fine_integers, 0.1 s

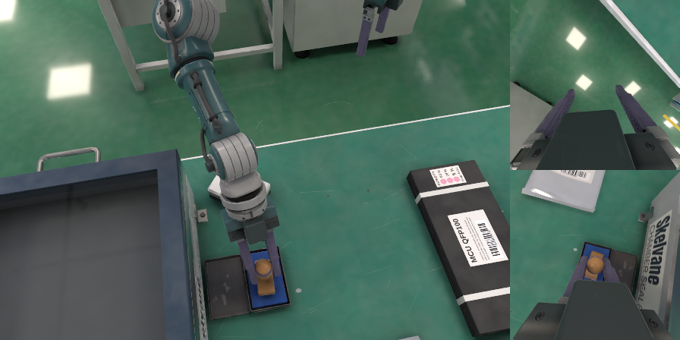R 338 -560 64, 41 -29 -87, -58 -82 0, 29. L 242 -4 112, 0 0 -100, 0 -100 0, 80. Camera 473 -721 753, -33 39 -86, 81 58 -5
33764,-56017,6373,27573,-8748,7353,2925,24157,-441,11209,-31415,-10,-3,8000

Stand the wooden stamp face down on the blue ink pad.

33711,-55932,6275,27577,-8764,7323,5624,24133,-427,11210,-31414,-10,0,8000
